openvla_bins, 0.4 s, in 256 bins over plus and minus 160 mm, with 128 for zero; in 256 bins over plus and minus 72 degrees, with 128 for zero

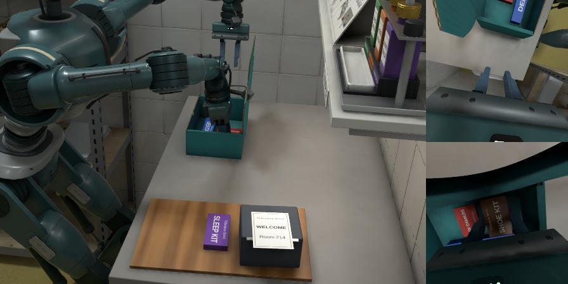R 37 -8 1552, 18 88 44, -13 46 -88, 49. L 50 -248 1742, -5 95 31, -99 -8 9, 30. Base. Camera 1555, 2 -88 -48

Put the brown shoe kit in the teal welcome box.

128 131 130 128 128 128 149 128 128 128 128 128 128 70 128 128 128
